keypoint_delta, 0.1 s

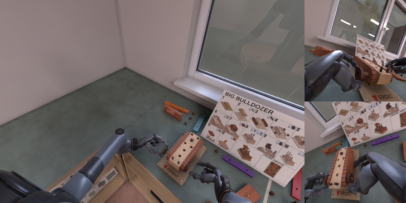R 195 635 259, -70 49 51, 70 37 60, 34, tips 17 12 123, 27 81 125, 6 44 75, -13 40 67. L 55 679 385, 82 42 -38, -54 37 -76, 23, tips 15 -18 124, 26 -71 125, 6 -45 64, -14 -43 57. Base. Head 24 42. Camera 727, 0 67 74, 100 0 0

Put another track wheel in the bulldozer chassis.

R500500500496499498503502503t500499500i500500500m500500500r500500500 L505499498508492507492504484t502492499i499507499m500500500r500500500
